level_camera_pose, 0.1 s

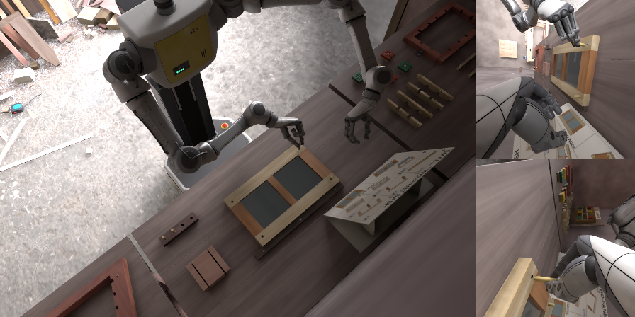R 147 1312 734, 43 63 -64, 86 -6 50, 0, tips 17 41 134, 17 60 136, 7 49 68, -11 47 61. L 365 1213 690, 23 71 -67, 95 0 33, 30, tips 15 -27 134, 25 -73 135, 6 -74 135, -11 -74 131. Base. Camera 1388, -7 89 45, 100 8 0
R537828433543563436586494550000t500500500i500500500m500500500r500500500 L591803422523571433595500533030t500500500i500500500m500500500r500500500 B500500500

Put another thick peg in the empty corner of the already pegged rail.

R537830433544563435586492551000t500516494i503484494r500499500 L591803422523571433595500533031t500501500
